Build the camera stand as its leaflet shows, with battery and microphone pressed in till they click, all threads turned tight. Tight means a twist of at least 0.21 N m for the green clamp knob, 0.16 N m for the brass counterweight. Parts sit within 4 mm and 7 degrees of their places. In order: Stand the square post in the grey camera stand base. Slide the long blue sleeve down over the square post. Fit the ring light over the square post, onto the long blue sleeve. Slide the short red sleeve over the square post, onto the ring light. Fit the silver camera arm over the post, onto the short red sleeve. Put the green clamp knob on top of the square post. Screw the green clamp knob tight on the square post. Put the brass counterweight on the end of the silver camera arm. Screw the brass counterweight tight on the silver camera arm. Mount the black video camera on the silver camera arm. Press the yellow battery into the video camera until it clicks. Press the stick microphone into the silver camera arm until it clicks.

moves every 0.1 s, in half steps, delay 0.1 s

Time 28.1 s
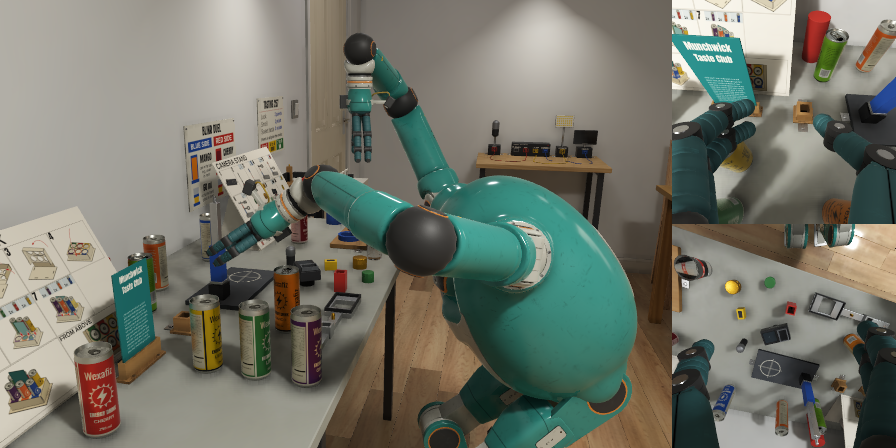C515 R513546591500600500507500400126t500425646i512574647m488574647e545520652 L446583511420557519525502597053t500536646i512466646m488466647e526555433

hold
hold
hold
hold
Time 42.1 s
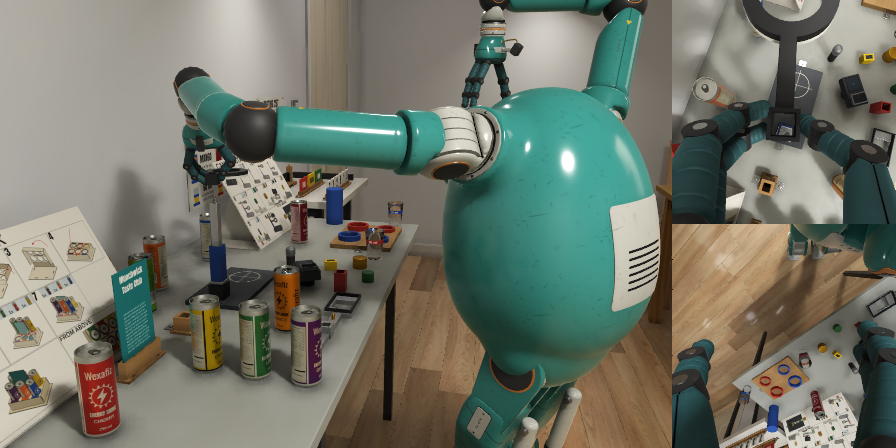C515 R592517603500600500422501437126t500425646i512574647m488574647e667463599 L430557573504585552600501492021t500519644i512481646m488481646e466523478

L514502527501526502500
L507502512503514501500
hold
hold
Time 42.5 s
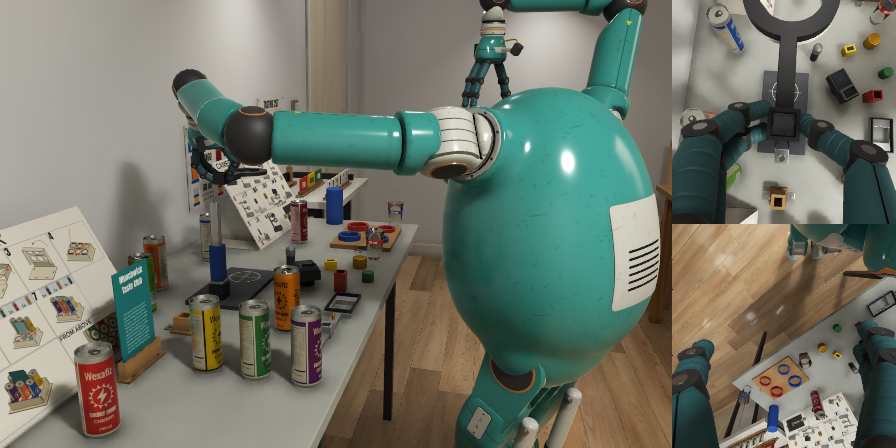C515 R592517603500600500422500437126t500425646i512574647m488574647e667463599 L433558578512585551597501474021t500519644i512481646m488481646e464526486

hold
L492504477502500499500
L487510455506500498500
L486520452
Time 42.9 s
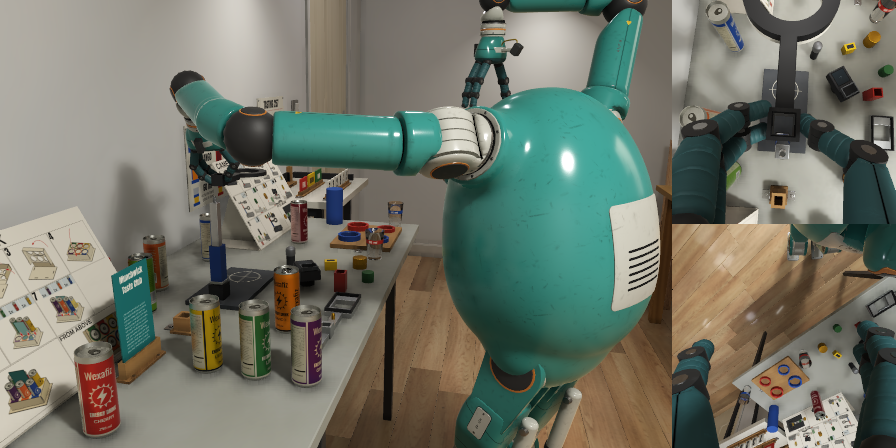C515 R592517603500600500422500437126t500425646i512574647m488574647e667463599 L432559575513585552597501474021t500519644i512481646m488481646e464526485

L490530463506500498500
L496532482
L498528494
L500524500
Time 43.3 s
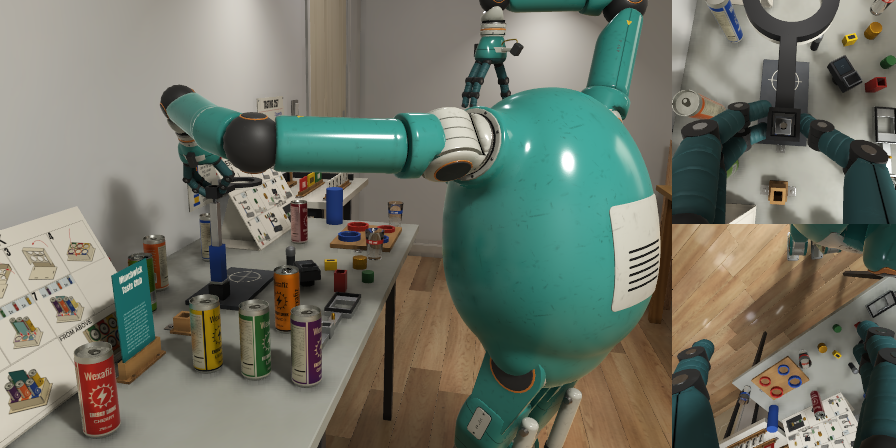C515 R592517603500600500422500437126t500425646i512574647m488574647e667463599 L431565569514583554597501474021t500519644i512481646m488481646e466527477

L500518500
L500510500
L500502500
hold
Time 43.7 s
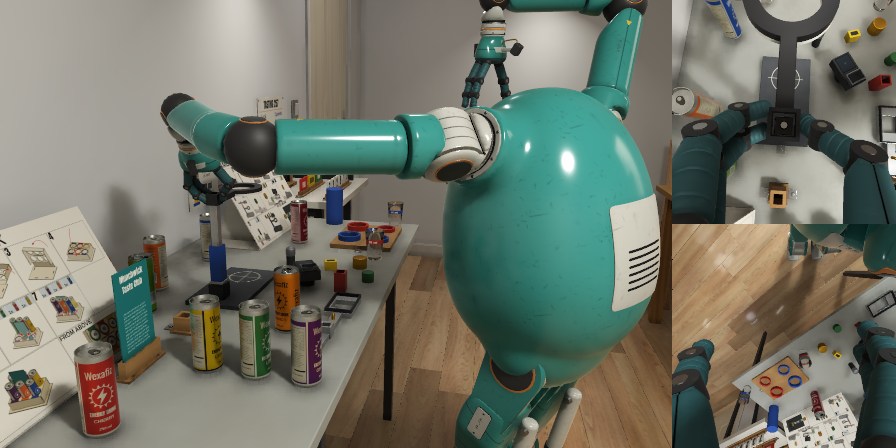C515 R592517603500600500422500437126t500425646i512574647m488574647e667463599 L431568569514583554597501474021t500519644i512481646m488481646e466529477

hold
L500518500
L500542500t500465481i500533481
L500562500
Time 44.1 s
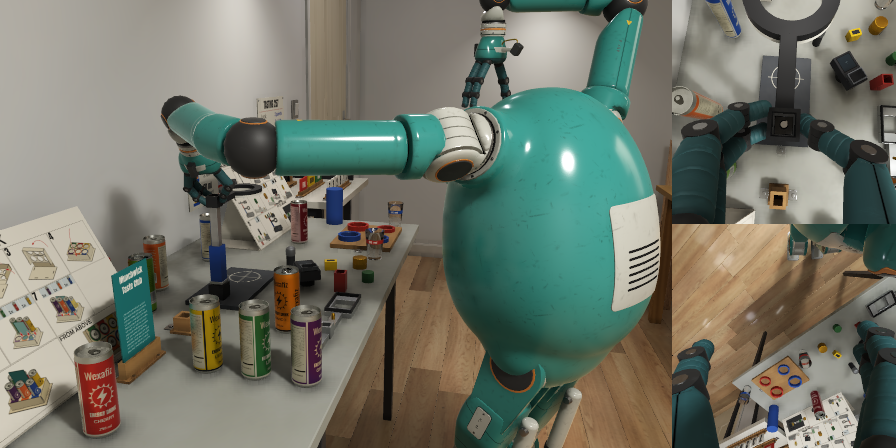C515 R592517603500600500422500437126t500425646i512574647m488574647e667463599 L431571569514583554597501474021t500519644i512481646m488481646e466529476

L500568500
L500568500
L500560500
L500544500
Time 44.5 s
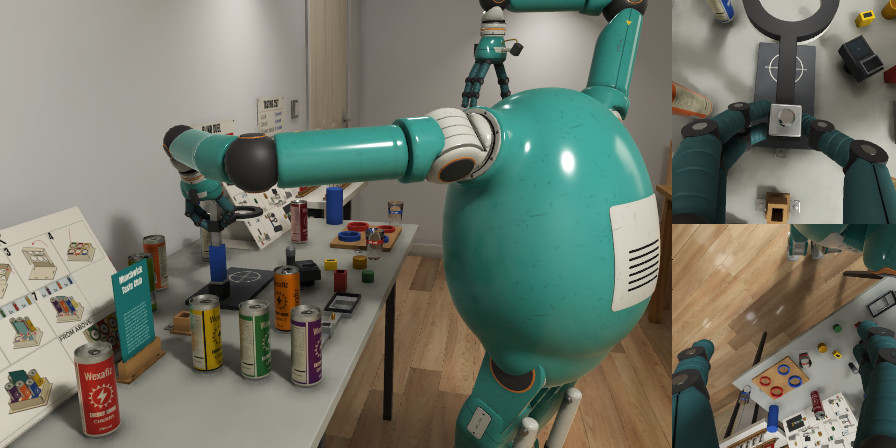C515 R592517603500600500422500437126t500425646i512574647m488574647e667463599 L431585569514583554597501474021t500519644i512481646m488481646e466535476

L500532500
L499520498
L499516498
L500508500
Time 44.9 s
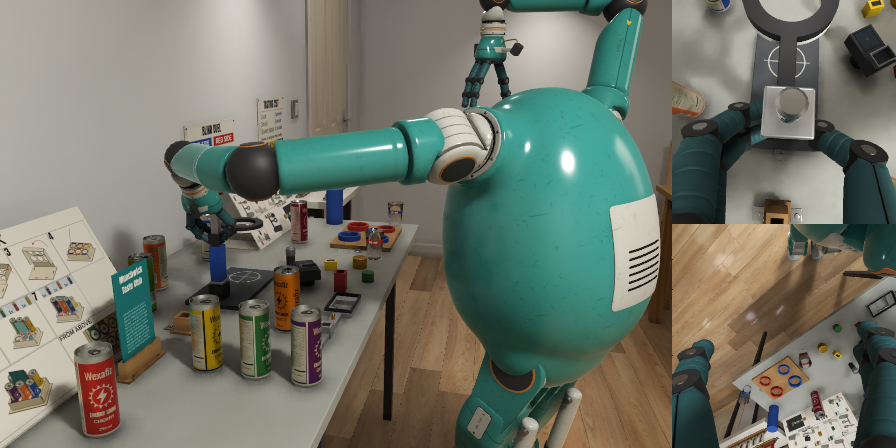C515 R592517603500600500422500437126t500425646i512574647m488574647e667463599 L431591568514583554597501474021t500519645i512481646m488481646e466539476

hold
hold
L500500500500500500500t500472487i500526487m500524489
Lt500490497i500509497m500509498
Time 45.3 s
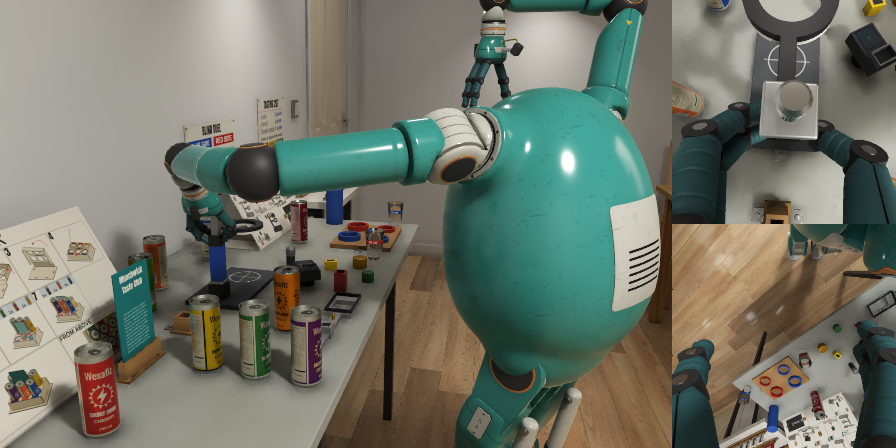C515 R592517603500600500422500437126t500425646i512574647m488574647e667463599 L431592569514583554597501474021t500519645i512481646m488481646e466539476

Lt500501500i500499500m500499500
L500500500t500502500i500498500m500498500
Lt500503500i500497500m500497500
Lt500503500i500496500m500496500
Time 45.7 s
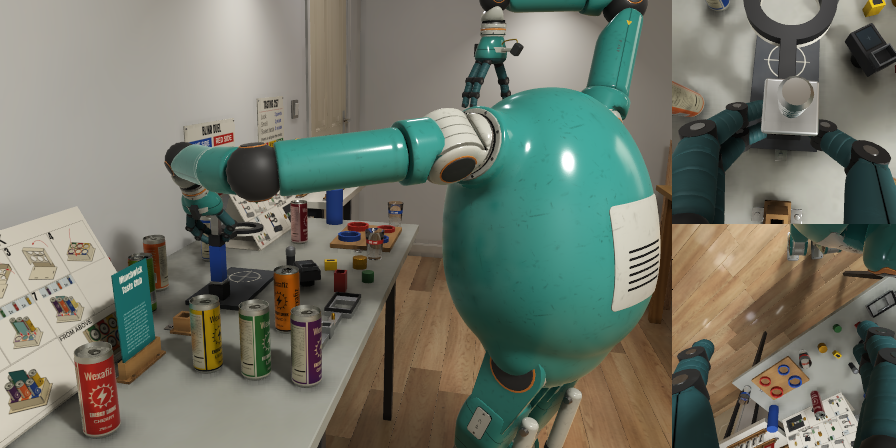C515 R592517603500600500422500437126t500425646i512574647m488574647e667463599 L431592569514583554597501474026t500522645i512479646m488479646e466539476

Lt500509500i500492500m500491500
L499492498t500507500m500493500
L499472492
L497448488m500498500
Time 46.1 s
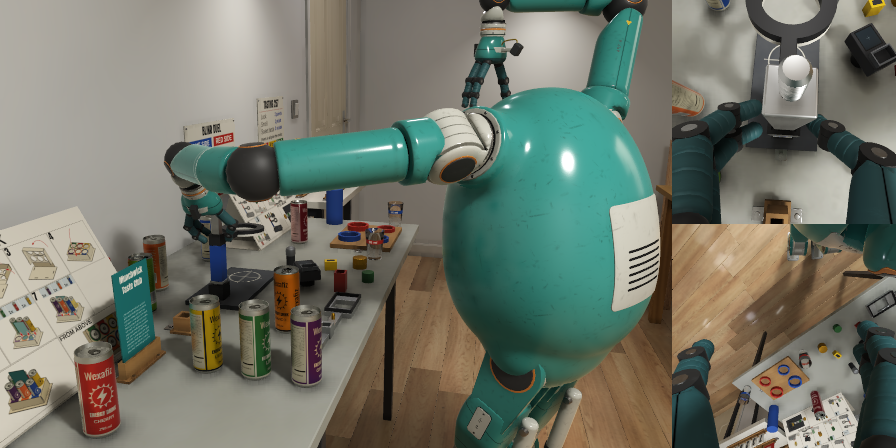C515 R592517603500600500422500437126t500425646i512574647m488574647e667463599 L431591568514583554597501474041t500530645i512472646m488472646e466539476

L495432485i500499500
L497422484t500505500i500494500m500494500
L497408488
L504398494498498501500t500505500
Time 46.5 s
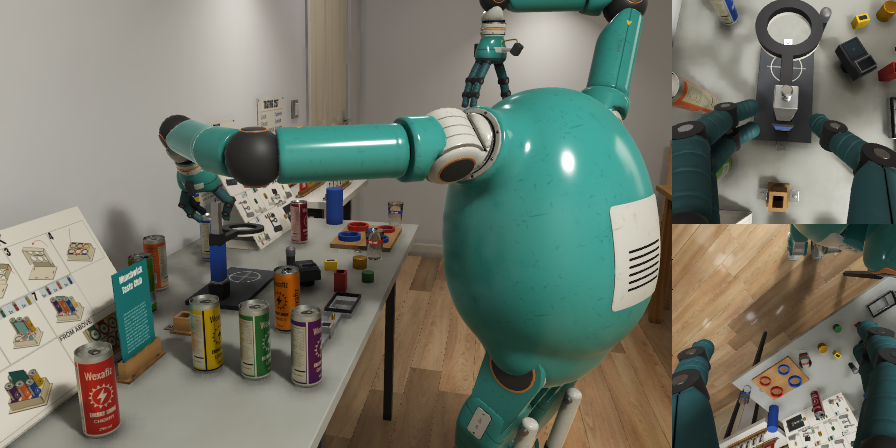C515 R592517603500600500422500437126t500425646i512574647m488574647e667463599 L430576565514583554597501474047t500533645i512468646m488468646e466533474

L524394505497486499500
L547410512495472498500
L574456520490458498500
L594500525488446497500
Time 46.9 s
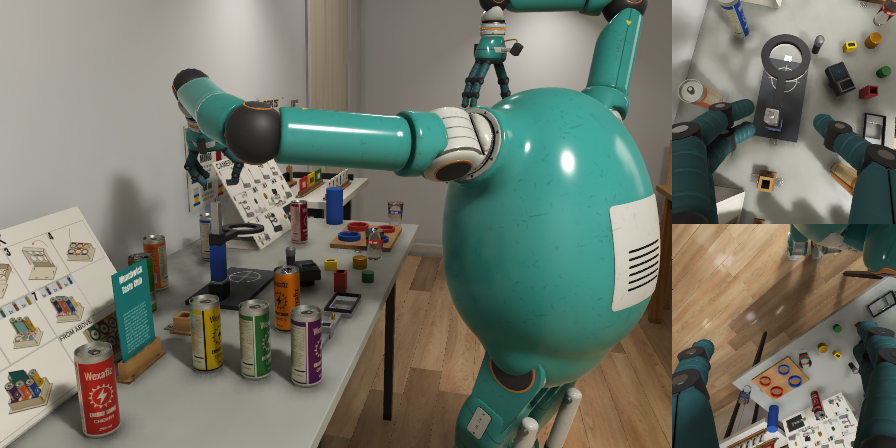C515 R592517603500600500422500437126t500425646i512574647m488574647e667463599 L436556566506585553599500489053t500536645i512465646m488465646e467523472

L602522528488440497500
L602528528489440496500e495490524
L604532529489440494500e487502549
L607532530488438492500
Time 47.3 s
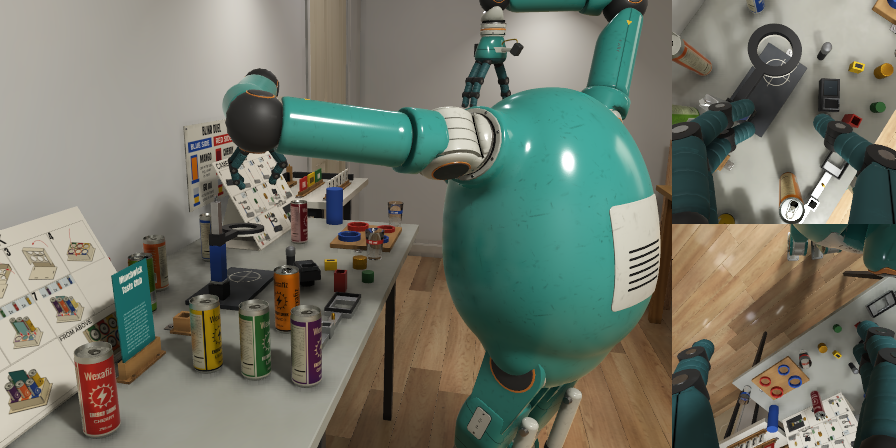C515 R592517603500600501422500437126t500425646i512574647m488574647e667463599 L457561572486589543595500531054t500536645i512465646m488465646e468519472

L608534532490434491500
L610534533490432491500
L615534533491430489500
L616534535490428487500e514520647
